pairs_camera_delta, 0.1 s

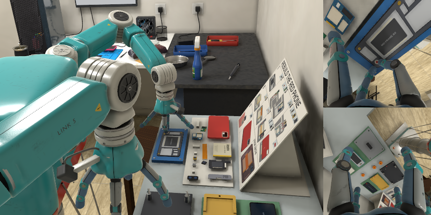R -64 157 589, 5 89 45, 2 -45 89, 126, tips 0 -73 123, 72 0 123, 0 72 123, -72 0 123. L 18 76 1301, 5 89 45, -14 46 -88, 10, tips 0 12 123, 92 0 112, 0 -11 123, -92 0 112. Base. Camera 687, -5 -89 -45

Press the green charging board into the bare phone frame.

R: position x=+0 y=+0 z=+0 | L: position x=+0 y=-10 z=-5 grip=+3 thumb thumb_x=+0 thumb_y=+1 thumb_z=+0 index index_x=+3 index_y=+0 index_z=-3 middle middle_x=+0 middle_y=-2 middle_z=+0 ring ring_x=-3 ring_y=+0 ring_z=-3 | base forward=+0 left=+0 turn_left=+0.0
